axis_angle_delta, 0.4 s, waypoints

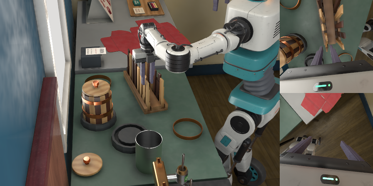R 381 -318 321, 0 0 -100, 0 -100 0, 128. L 364 389 174, 0 0 -100, -55 -83 0, 30. Base. Camera -516 1555 1130, 51 -64 -57, -78 -62 0

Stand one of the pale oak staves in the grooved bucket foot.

left position: 0.0 0.0 -1.5; rotation: -0.10 0.04 -0.99 0.5
base: 0.0 0.0 0.0
